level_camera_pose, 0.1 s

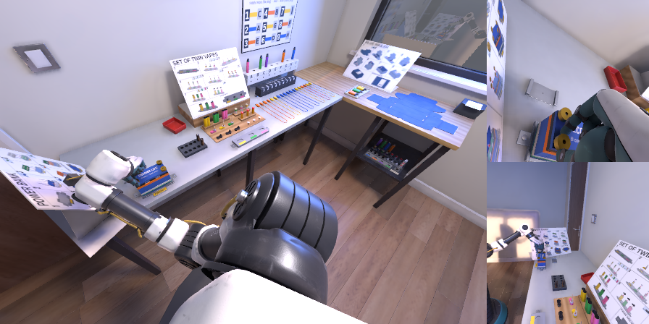R -382 546 389, 1 100 4, -41 -3 91, 6, tips 11 32 125, 18 61 126, 7 45 69, -10 42 62, -21 41 56. Base. Head -69 47. Camera 647, 3 74 67, 100 -3 0
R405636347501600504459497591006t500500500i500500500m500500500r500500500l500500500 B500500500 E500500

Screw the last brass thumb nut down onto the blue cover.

R405636347501600504459497591000t507508497i499494497m500500499l500500499
